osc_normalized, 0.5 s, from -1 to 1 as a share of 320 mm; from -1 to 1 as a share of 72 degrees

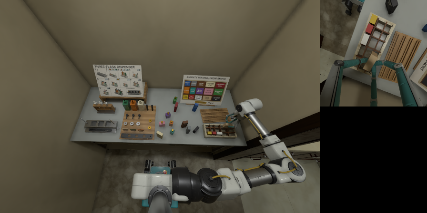R 458 -567 139, -2 5 -100, 99 -11 -3, 14, tips 0 -27 199, 5 4 199, -5 4 199. Base. Camera 53 -11 1099, 50 2 -87, 3 -100 -1

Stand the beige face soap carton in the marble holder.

[-0.111, 0.025, -0.074, 0.009, 0.004, 0.045, 1.00, 0.000, 0.000, 0.000, 0.000, 0.000, 0.000, 0.000, 0.000, 0.000, 0.000, 0.000, 0.000]
